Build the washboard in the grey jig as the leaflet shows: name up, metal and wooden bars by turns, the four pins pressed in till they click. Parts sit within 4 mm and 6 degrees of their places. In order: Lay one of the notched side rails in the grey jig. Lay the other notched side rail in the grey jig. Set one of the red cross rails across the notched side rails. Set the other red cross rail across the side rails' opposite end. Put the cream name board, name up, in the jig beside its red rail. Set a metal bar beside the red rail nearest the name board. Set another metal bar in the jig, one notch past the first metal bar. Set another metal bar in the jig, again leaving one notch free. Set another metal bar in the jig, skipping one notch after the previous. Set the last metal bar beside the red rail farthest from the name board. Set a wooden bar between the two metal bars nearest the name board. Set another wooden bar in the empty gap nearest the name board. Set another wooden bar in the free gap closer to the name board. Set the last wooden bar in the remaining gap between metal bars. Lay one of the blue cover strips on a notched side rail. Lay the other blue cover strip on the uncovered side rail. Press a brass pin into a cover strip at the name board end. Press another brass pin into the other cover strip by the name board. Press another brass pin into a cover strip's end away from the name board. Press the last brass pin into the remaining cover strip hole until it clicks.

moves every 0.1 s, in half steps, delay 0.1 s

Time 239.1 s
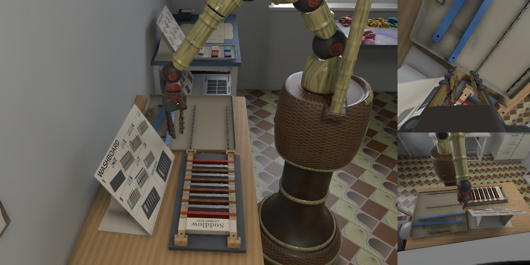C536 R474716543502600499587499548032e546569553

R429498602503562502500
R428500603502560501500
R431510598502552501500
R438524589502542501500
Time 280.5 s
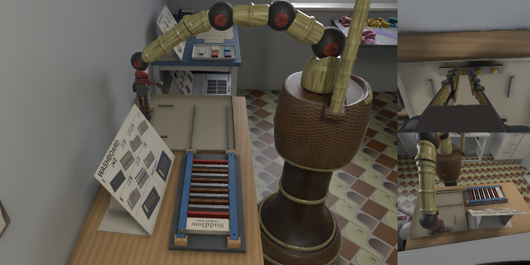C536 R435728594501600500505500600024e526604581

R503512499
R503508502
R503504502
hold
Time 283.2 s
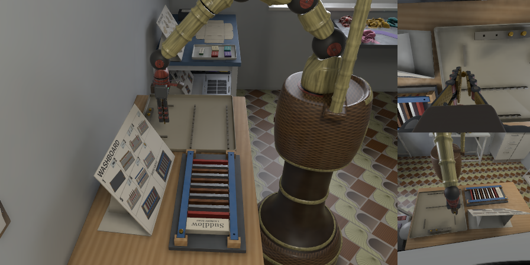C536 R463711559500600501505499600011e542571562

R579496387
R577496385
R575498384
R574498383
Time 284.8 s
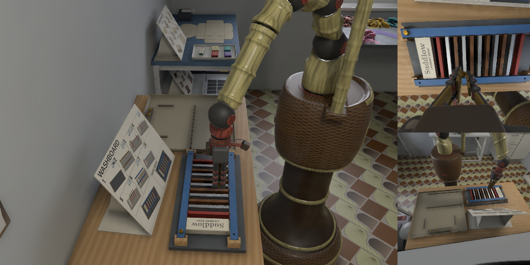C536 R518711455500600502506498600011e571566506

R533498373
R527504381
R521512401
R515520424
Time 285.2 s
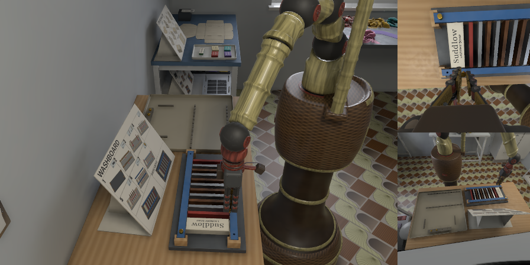C536 R525712428500600501506499600011e575575493

R508524455
R505524482
R503514495
hold
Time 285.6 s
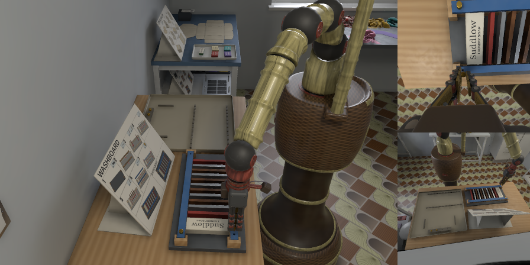C536 R527718417500600501506499600011e575583486

R502496501
hold
hold
hold
hold
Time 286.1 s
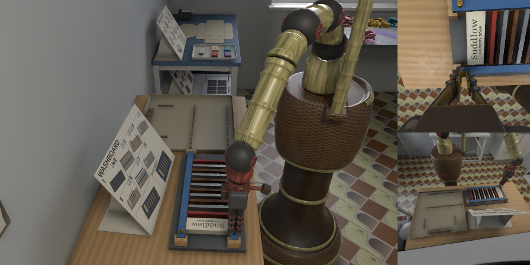C536 R527719417500600500506500600011e575584486

R501496503
hold
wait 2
R503498502
R504500501
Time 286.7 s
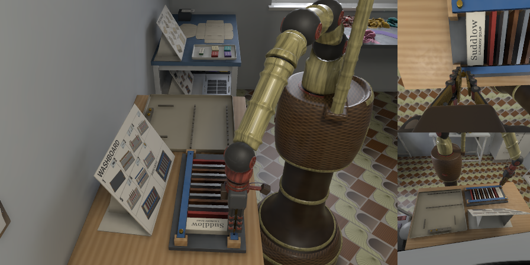C536 R526719417500600500506500600011e575584486

R504502501
R504504501
R503506502
R502506501
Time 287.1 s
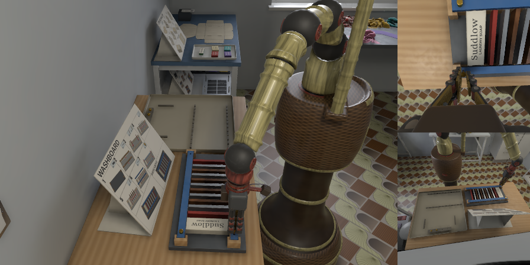C536 R527720417500600500506500600011e575584485

R500504500
R500504500
R502504501
R502506501
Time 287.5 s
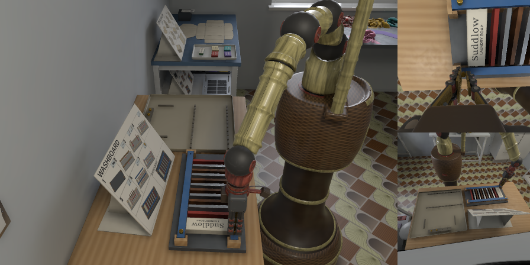C536 R527722417501600501506499600011e574586485

R502510501
R502512501
R502512501
R502512501
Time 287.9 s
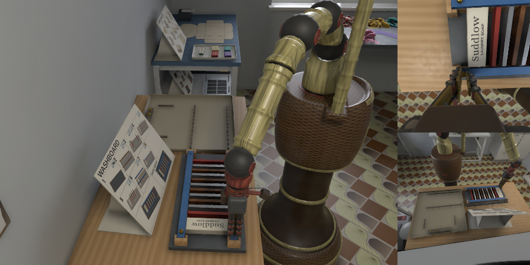C536 R527723417501600501506499600011e574587484

R502516501
R502518501
R503520502
R503516502
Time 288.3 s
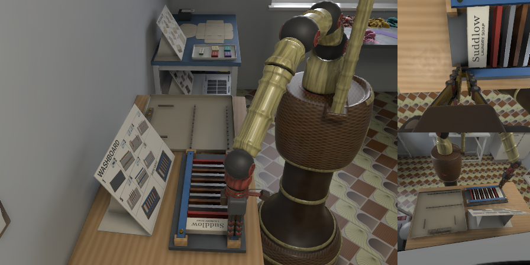C536 R527725417501600501506499600011e573589484

R502496501
hold
hold
hold
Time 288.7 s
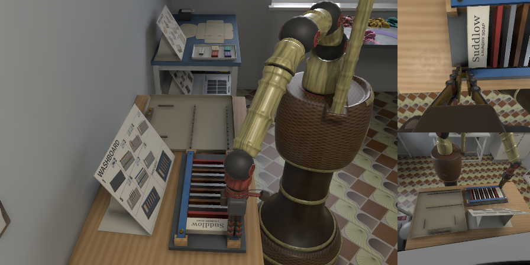C536 R526725417501600501506499600011e573589484

hold
hold
R503496502500500500514
R503496502500500500509
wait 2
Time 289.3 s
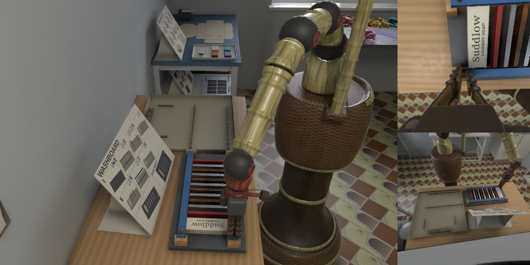C536 R526725417501600501506499600011e573588484

hold
hold
hold
hold
R501474506
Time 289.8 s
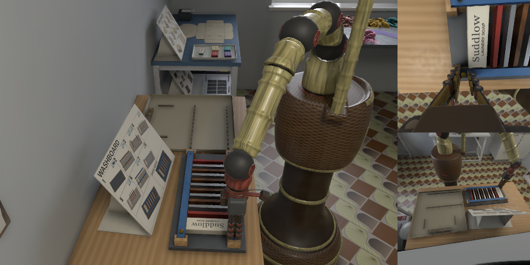C536 R527725417501600501506499600020e574588484

R497452512500500500504
R483442539
R471454575
R459470605
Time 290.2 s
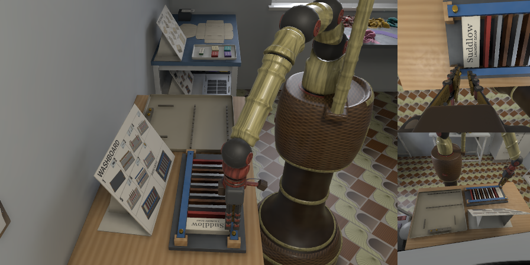C536 R524717422500600500506500600022e574582488

R450484621
R449494630
R451496631502498501500
R452496632
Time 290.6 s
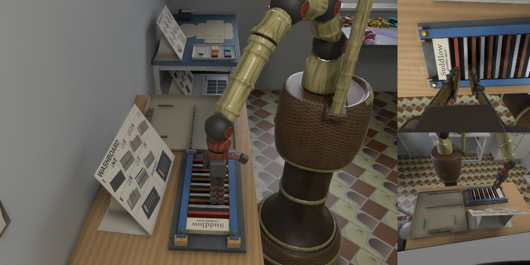C536 R513714448501600500506500600024e568572501

R454496633
R456496634
R454496633
R454498633
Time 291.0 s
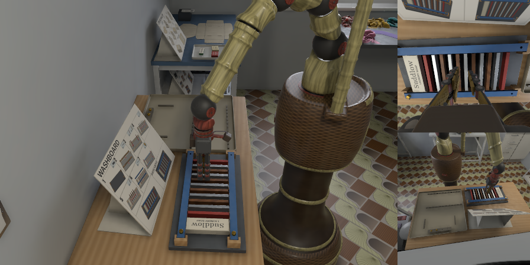C536 R502714476501600499505501600024e562567516

R454498633
R456496634
R454496633
R452496632
